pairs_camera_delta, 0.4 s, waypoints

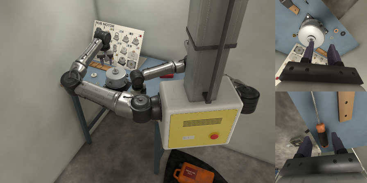R 11 50 1470, 9 73 67, 55 -60 58, 56. L -189 -180 1454, 4 72 70, -100 6 0, 40. Base. Camera 1922, -4 -72 -69

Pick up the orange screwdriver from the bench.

R: position x=+1 y=+5 z=+9 rotation rx=-0.2 ry=-0.7 rz=-0.9 grip=-6 | base forward=+0 left=+0 turn_left=+0.0
